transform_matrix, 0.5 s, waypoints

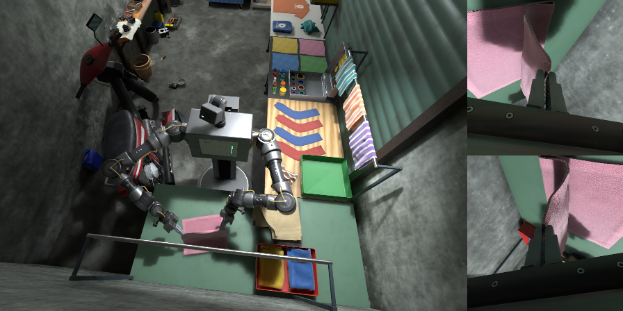R 579 -165 951, 42 64 -65, -72 -19 -66, 3. L 529 57 939, 68 -34 -65, 73 19 66, 4. Base. Camera 771 124 2278, -48 -3 -88, -9 100 2
right matrix: 0.544 -0.725 0.423 0.579 -0.748 -0.191 0.636 -0.165 -0.380 -0.662 -0.646 0.951; gripper: 0.003
left matrix: 0.096 0.726 0.681 0.529 0.922 0.193 -0.336 0.057 -0.375 0.660 -0.651 0.939; gripper: 0.004
base: 0.000 0.000 0.000

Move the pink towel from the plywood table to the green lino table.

right matrix: 0.502 -0.791 0.351 0.522 -0.762 -0.212 0.611 -0.181 -0.409 -0.575 -0.709 0.890
left matrix: 0.056 0.790 0.611 0.477 0.914 0.207 -0.350 0.041 -0.403 0.577 -0.710 0.884; gripper: 0.003
